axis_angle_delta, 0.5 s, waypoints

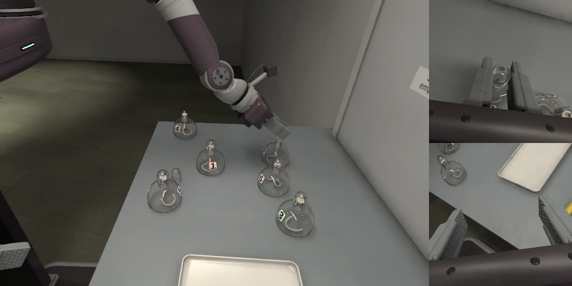R 331 -309 158, 59 57 -57, 65 -76 -8, 94. L 686 141 101, 78 7 -62, 8 -100 -1, 23. Camera 512 -432 423, 0 84 -54, 100 2 3

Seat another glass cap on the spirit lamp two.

right position: 0.0 0.0 0.0; rotation: -0.31 -0.91 0.27 0.1
left position: -0.1 0.0 -2.5; rotation: -0.28 -0.87 0.40 0.2; gripper: 0.0
